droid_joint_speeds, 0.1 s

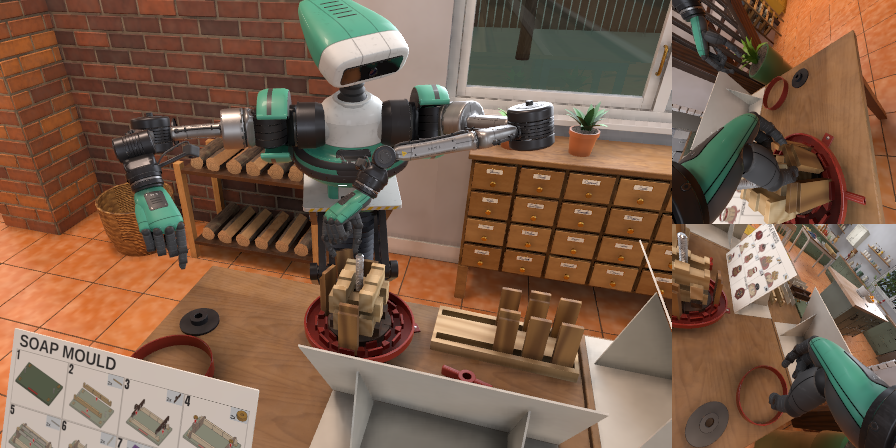R joints 97 83 -73 101 101 -69 -12, 506 -368 1052, 1 0 -100, 86 51 1, 28, tips 15 17 124, 15 77 125, 6 43 74, -10 40 66, -21 39 60. L joints 116 37 -102 128 73 -49 21, 389 -39 977, 25 7 -97, -27 96 0, 21, tips 15 -21 124, 15 -70 125, 7 -45 63, -10 -43 56, -22 -42 51. Torso joints 231. Base. Camera 1321 -72 1598, -86 2 -51, 3 100 -2

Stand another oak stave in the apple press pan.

[0.00, 0.00, 0.00, 0.00, 0.00, 0.00, 0.00, 0.70, 0.000, 0.000, 0.000, 0.000, 0.000, 0.000, 0.000, 0.000, 0.000, 0.000, 0.000, 0.000, 0.000, 0.000, 0.000, -0.07, 0.03, 0.02, -0.13, 0.30, 0.07, -0.22, 0.94, 0.000, 0.000, 0.000, 0.000, 0.000, 0.000, 0.000, 0.000, 0.000, 0.000, 0.000, 0.000, 0.000, 0.000, 0.000, 0.000, 0.000, 0.000, 0.00]
